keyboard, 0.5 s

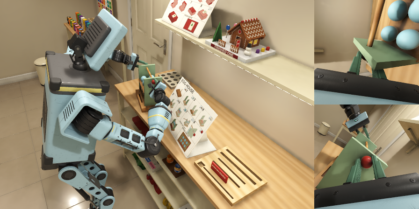R -10 772 1327, -25 0 97, 58 -80 14, 27. L -75 768 1556, 88 42 20, -41 91 -10, 24. Base. Camera 999, 1 58 81, 100 -1 0

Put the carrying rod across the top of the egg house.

R> k14 j56 x25 L> x24
